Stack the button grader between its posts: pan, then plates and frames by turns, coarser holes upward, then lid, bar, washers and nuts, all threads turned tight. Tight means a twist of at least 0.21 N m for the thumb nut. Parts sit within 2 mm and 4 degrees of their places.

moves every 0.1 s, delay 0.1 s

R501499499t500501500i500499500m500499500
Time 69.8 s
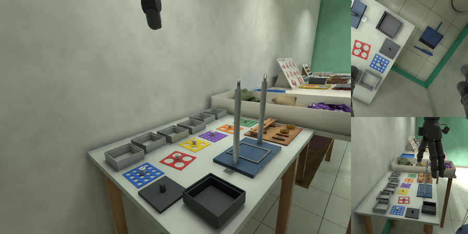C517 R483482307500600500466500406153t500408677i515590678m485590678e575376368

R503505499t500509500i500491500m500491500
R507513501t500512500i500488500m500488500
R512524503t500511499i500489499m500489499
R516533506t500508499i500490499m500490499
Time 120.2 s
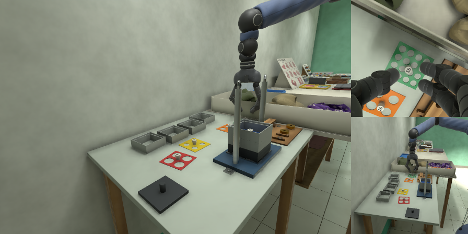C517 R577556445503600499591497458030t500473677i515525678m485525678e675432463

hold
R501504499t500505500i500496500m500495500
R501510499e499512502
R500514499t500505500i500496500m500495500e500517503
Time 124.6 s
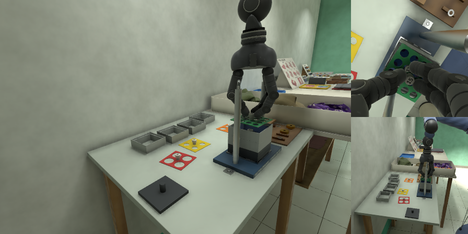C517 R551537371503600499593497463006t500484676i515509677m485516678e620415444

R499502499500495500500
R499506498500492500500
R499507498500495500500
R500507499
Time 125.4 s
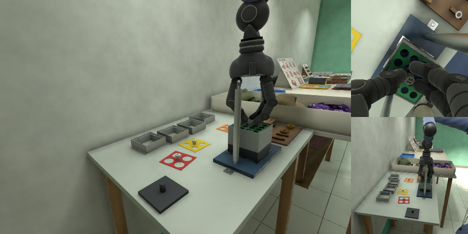C517 R551542371504600499595496470006t500484676i515509677m485516678e618418444

hold
hold
R500499500
hold
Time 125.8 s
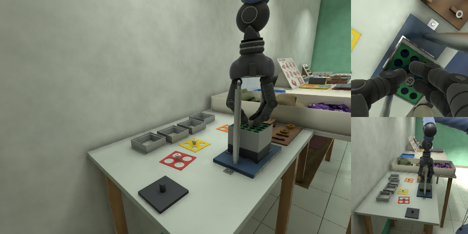C517 R551542371504600499595496470006t500484676i515509677m485516678e618418444

hold
hold
R501500499t500501500m500499500
Rt500501500m500499500
R501500499t500498500i500502500m500502500
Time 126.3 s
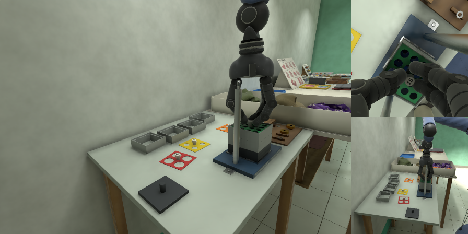C517 R551543371504600499595496470006t500484677i515509677m485516678e618419444

R501498499t500497500i500503500m500503500
R501489499t500496500i500505500m500504500
R499479499t500492500i500512500m500508500
R492475502t500485500i500520501m500515500e503487497
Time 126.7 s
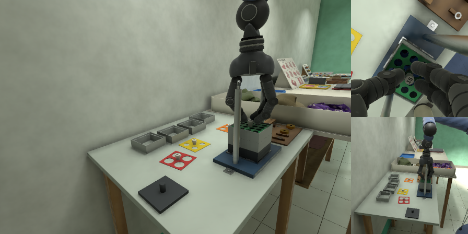C517 R551540372504600499595496470013t500481677i515512677m485520678e619418445

R483478507t500478500i500526501m500522500e499488496
R471488513t500474500i500528501m500526500e492495495
R462498520t500473500i500528500m500527500e486502494
R464505530502503500500t500474500i500528500m500527500e489507497
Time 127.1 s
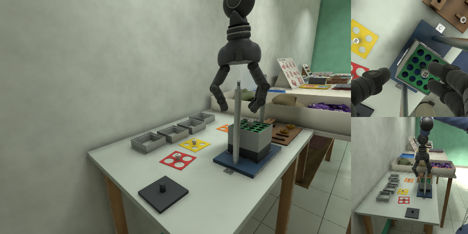C517 R541533376504600499595496470066t500455677i515542679m485544679e618413443

R473508538502506501500m500516500e497508501
R486509544503508501500m500508499
R497507548503510501500
R504508549503510500500
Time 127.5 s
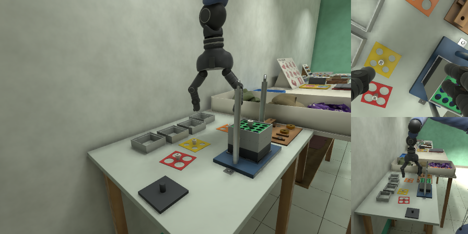C517 R530537394504600501592497461108t500434677i515564679m485564678e616415442

R506509549503510500500e516508510
R505511548503510500500
R503511548504510500500
R502513548504510500500
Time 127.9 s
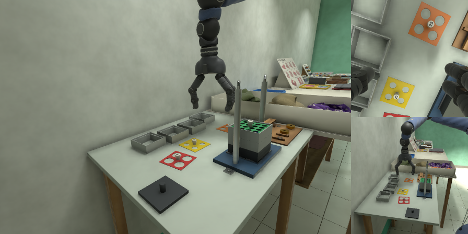C517 R531542416505600503585498447109t500434677i515565678m485565678e623419447

R501514547503510499500e502511504
R499514547503510499500e498510502
R497514546503510500500e495512501
R497514543503509500500
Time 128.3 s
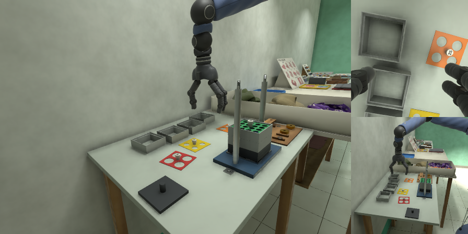C517 R530549438507600506576499435109t500434677i515565678m485565678e624423449

R497513539503507500500
R497509529502504500500
R498505518
R499501508
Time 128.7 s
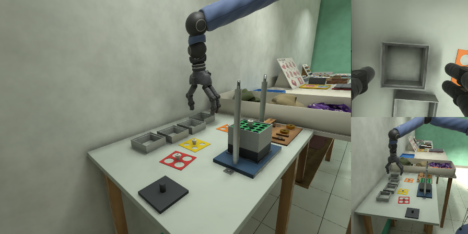C517 R528555454508599507570499428109t500434677i515565678m485565678e623428449

hold
hold
R501498498
R501499499t500506500i500497500m500495500
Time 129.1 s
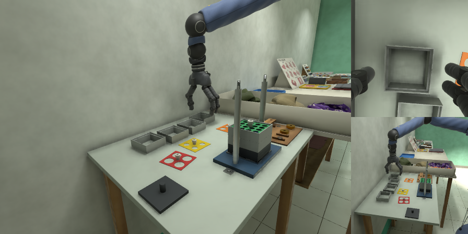C517 R528555455508599508570500428109t500434677i515565678m485565678e622429449

R501504499t500507500i500496500
R501510498m500495500
R501514498t500502500i500496500m500495500
R501516499i500496500m500495500
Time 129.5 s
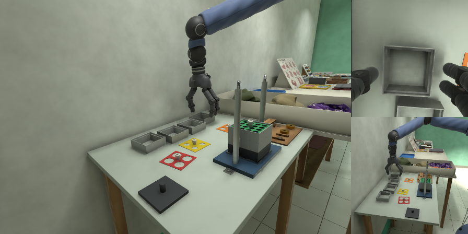C517 R528558455508599508570500428099t500440677i515562678m485560678e622430449

R500514499t500501500i500496500m500495500e494509499
R500509498t500502500i500496500m500495500e493505498
R501505498t500503500i500496500m500495500
Rt500503500i500495500m500495500
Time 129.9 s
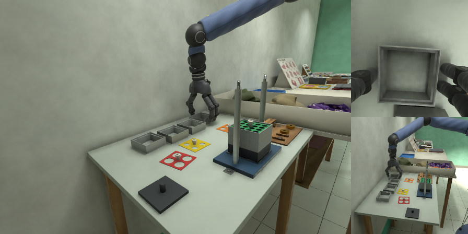C517 R528564455508599508570500428092t500441677i515557678m485554678e620433449

R501499499t500503500i500495500m500495500
Rt500498500i500495500m500499500
Ri500495500
Rt500501500i500500499
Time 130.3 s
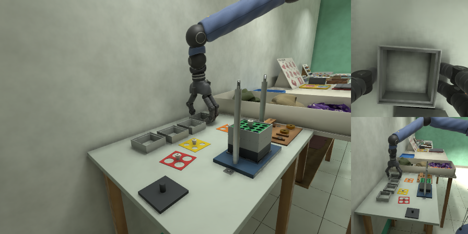C517 R528565455508599508570500428089t500441677i515552678m485552678e620433449

Rt500506500i500499500m500497500
Rt500510500i500497500m500494500
Rt500511500i500494500m500492500
Rt500509500i500493500
R500496499t500509500i500492500m500491500
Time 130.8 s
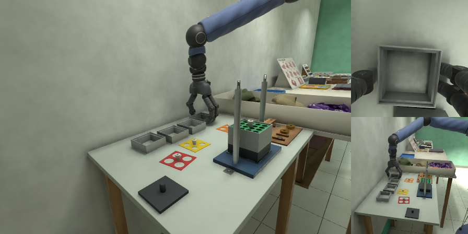C517 R528565455508599508570500428086t500443677i515552678m485551678e620433449

R501488499
R502478497
R507469488
R513464479
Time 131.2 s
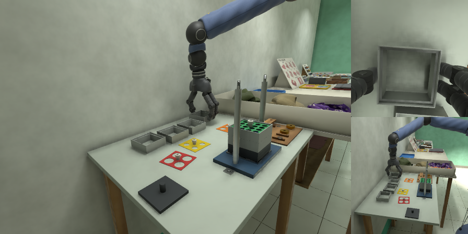C517 R528561455508599508570500428086t500443677i515551678m485551678e622431450

R518465471
R519470464500501499500e514486502
R516474458e507487499
R510478455e501491498
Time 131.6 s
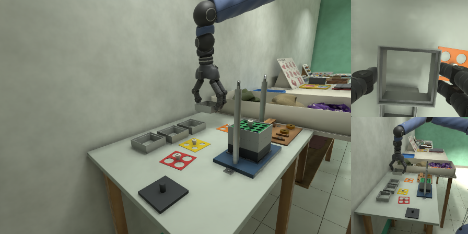C517 R535546443507599509569501428086t500443677i515551678m485551678e630424452

R505482453e494490495
R501483451499501499500e487478489
R500485450e484478487
R498485450e483485488
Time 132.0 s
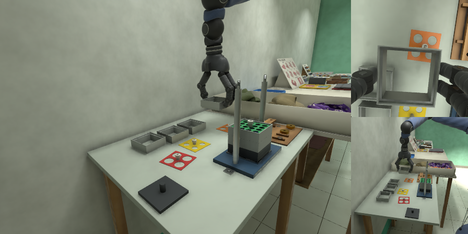C517 R539539423508599509569501427086t500443677i515551678m485551678e629416449

R497487450e481492489
R497488450e480494489
R499490449e480493488
R503492449e480481482
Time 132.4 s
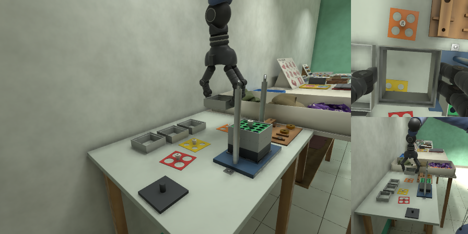C517 R538533402508599508569501427086t500443677i515551678m485551678e621410443

R509494450e484480483
R514497452499501500500e486492488
R518502457e490500494
R521505464
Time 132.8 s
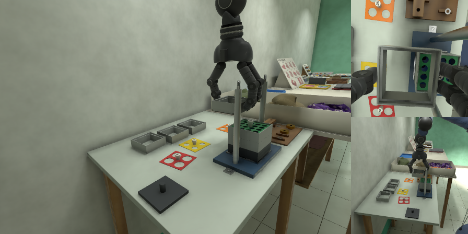C517 R542531380508599509568501427086t500443677i515551678m485551678e613403435

R518505475
R513504484
R507502492
hold
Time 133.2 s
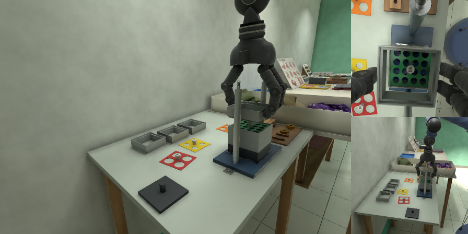C517 R551534369508599508568500427086t500443677i515551678m485551678e611404434

hold
hold
R500508499
R500516499499500501500
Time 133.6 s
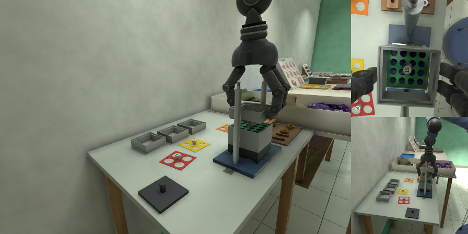C517 R551534368508599508568500427086t500443677i515551678m485551678e611404434

R500516500
R501510500
R501504498
R501500498
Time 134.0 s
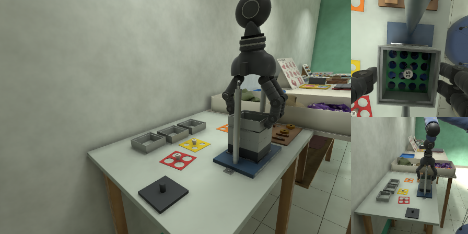C517 R550541369508600506568500427086t500443677i515551678m485551678e610409436

hold
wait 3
R501499498
hold
hold
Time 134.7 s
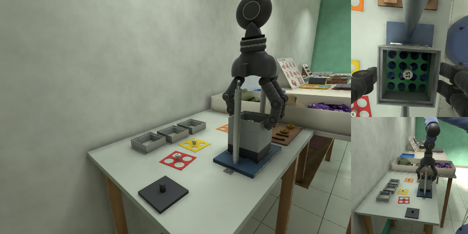C517 R551541369507600507568500427086t500443677i515551678m485551678e610409436

hold
R501500499t500505500i500497500m500496500
Rt500499500i500499500m500499500
Rt500498500i500502500m500502500
R501499499t500497500i500503500m500503500
R500491499t500497500i500504500m500504500e503494499
R500482499t500493500i500510500m500510500
R501479498t500495500m500510500
R501482498i500507500
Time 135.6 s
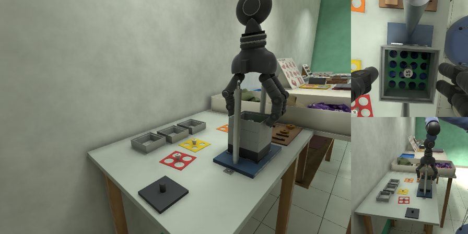C517 R551538369507600506568500427096t500438677i515556678m485556678e611406435

R500490499
hold
R500499499
hold
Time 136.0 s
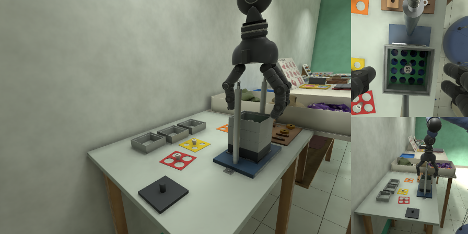C517 R551533369507600506568500427106t500435677i515563678m485563678e612404435

hold
hold
R493494504t500510500i500493500m500492500
R484490510t500514500i500489500m500489500
R475487517500498500500i500489500m500489500e499495497
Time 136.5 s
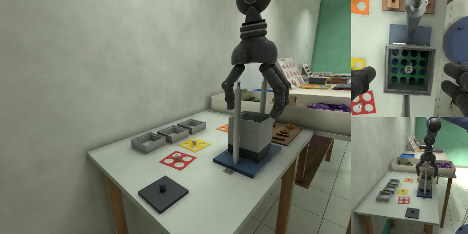C517 R549532370507600507568500427103t500437677i515562678m485562678e612404435

R469487523500496500500i500489500m500489500e498495497
R465491526499493501500i500488500m500488500e497501499
R464500528498489502500t500503500i500488500m500488500e496506500
R465512528497488502500t500510500i500488500m500488500e492512501
